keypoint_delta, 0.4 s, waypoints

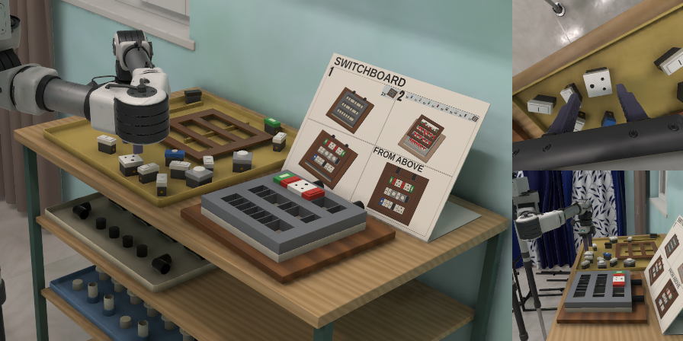R -243 741 1762, 0 100 0, -48 0 88, 57. Base. Camera 818, 2 41 91, 100 -5 0

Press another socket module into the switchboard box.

R499505500499500499500500500 B500500500
